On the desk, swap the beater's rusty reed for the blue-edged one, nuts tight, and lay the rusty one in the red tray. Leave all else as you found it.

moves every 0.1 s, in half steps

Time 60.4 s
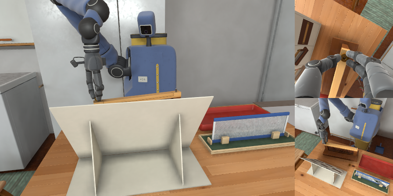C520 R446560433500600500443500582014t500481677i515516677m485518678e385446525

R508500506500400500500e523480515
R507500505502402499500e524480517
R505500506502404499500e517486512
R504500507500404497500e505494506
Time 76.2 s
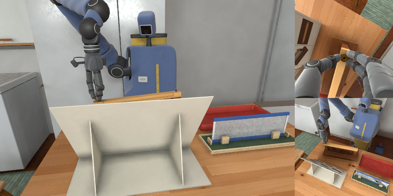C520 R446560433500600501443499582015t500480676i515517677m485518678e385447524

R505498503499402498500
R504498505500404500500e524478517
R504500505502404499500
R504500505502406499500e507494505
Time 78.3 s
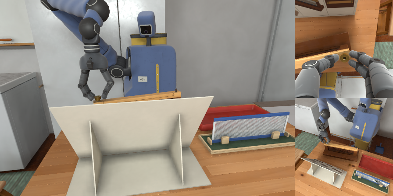C520 R446560434500600500400500506030t500474677i515525678m485526678e378454519

R504500502498594501500
R501502502500592500500e487518487
R500502500500594500500
R501500502500594503500
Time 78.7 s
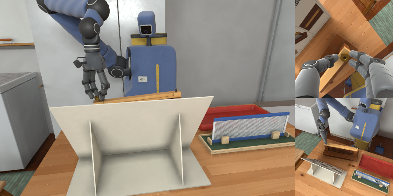C520 R446559434501600500430500571031t500473677i515526678m485526678e374458517

R501502502500592503500e490516488
R501502502500592500500
R503500503500592500500e488516492
R500500503500594500500
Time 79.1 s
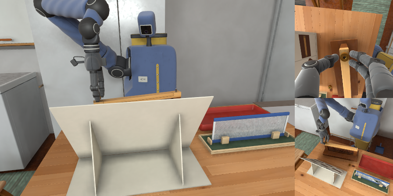C520 R446560434501600500493500600031t500473677i515526678m485526678e371462514

R501500502498594501500e490514490
R500500503500594503500
R501500504501592502500e492514491
R503502503500592500500
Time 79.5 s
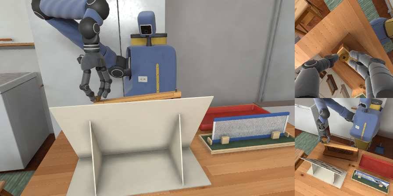C520 R445559434500600500554500584031t500473677i515526678m485526678e369465512

R501502504498594501500e491514492
R503500503498592501500
R503500503500592500500e495510494
R503502503500590500500e508488509
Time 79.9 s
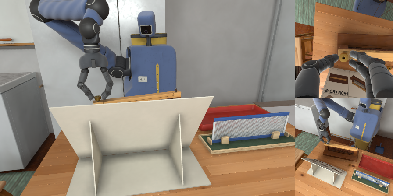C520 R445560434500600500598500519031t500473677i515526678m485526678e367468511

R501500504500586500500e506486511
R502498506498588501500
R503500503498590501500e494512492
R501502502500590500500e498508494
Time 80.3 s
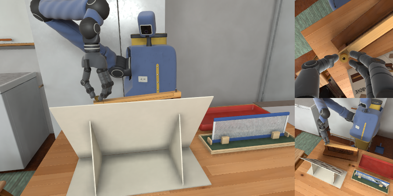C520 R445559434500600499588500453031t500473677i515526678m485526678e368467511

R503502503500588500500e506488508
R503500503500586500500e508486509
R504498505498588501500
R504500502498590501500e494512492
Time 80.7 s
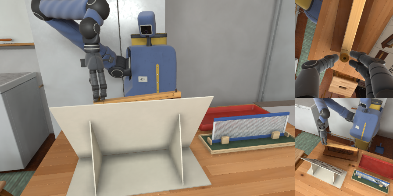C520 R445559435500600500539500408031t500473677i515526678m485526678e368467512

R501502502500564500500
R503502503500526500500
hold
hold
